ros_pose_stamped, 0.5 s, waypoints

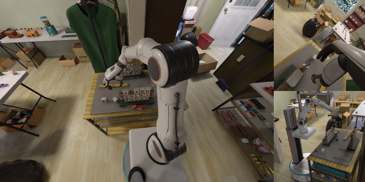R 520 272 218, 3 0 -100, -19 98 -1, 65, tips 21 23 176, 34 109 178, 9 110 178, -14 57 93, -30 56 85. Base. Head -6 53. Camera 15 149 798, 60 -7 -80, -11 -99 0
pose: {position: {x: 0.5202, y: 0.2722, z: 0.2178}, orientation: {x: -0.098, y: 0.995, z: -0.003, w: 0.013}}
gripper: {position: 0.0651}
thumb: {thumb_x: 0.0210, thumb_y: 0.0229, thumb_z: 0.1763}
index: {index_x: 0.0338, index_y: 0.1091, index_z: 0.1776}
middle: {middle_x: 0.0094, middle_y: 0.1095, middle_z: 0.1776}
ring: {ring_x: -0.0142, ring_y: 0.0569, ring_z: 0.0935}
little: {little_x: -0.0302, little_y: 0.0556, little_z: 0.0847}
base: {forward: 0.0000, left: 0.0000, turn_left: 0.000}
head: {pan: -0.107, tilt: 0.924}

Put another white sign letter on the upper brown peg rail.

pose: {position: {x: 0.5063, y: 0.3092, z: 0.1139}, orientation: {x: -0.346, y: 0.937, z: -0.015, w: -0.043}}
thumb: {thumb_x: 0.0211, thumb_y: 0.0228, thumb_z: 0.1763}
ring: {ring_x: -0.0144, ring_y: 0.0578, ring_z: 0.0928}
little: {little_x: -0.0297, little_y: 0.0557, little_z: 0.0849}
base: {forward: 0.0000, left: 0.0002, turn_left: 0.000}
